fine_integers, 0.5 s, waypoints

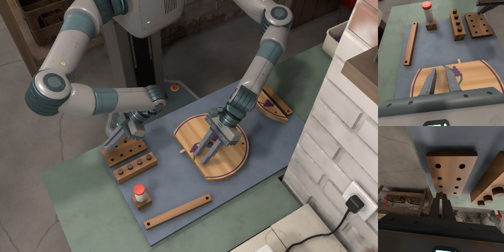R 369 -448 830, -23 -67 -71, 94 -33 0, 9. L 617 -228 830, -8 -58 -81, -99 14 0, 30. Base. Camera 1108 -698 1966, -44 37 -81, 65 76 -1
36908,-44840,82973,20844,14788,-8630,858,61724,-22817,83038,17110,-19766,5523,2970,0,0,0

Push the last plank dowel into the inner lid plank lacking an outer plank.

37100,-44928,85716,20861,14842,-8623,40,61209,-23104,80382,17212,-19833,5166,2981,-13,14,6
